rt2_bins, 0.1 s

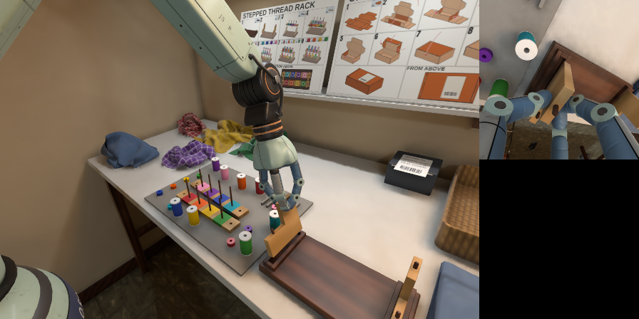R 453 -206 904, -5 -31 -95, 2 -95 31, 5, tips 0 -17 146, 3 5 145, -7 5 144. Base. Camera 108 -431 1228, 62 64 -46, 69 -72 -8

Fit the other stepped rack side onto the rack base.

0 128 128 128 128 128 128 239 128 128 128 128 128 128 128 128 128 128 128 128
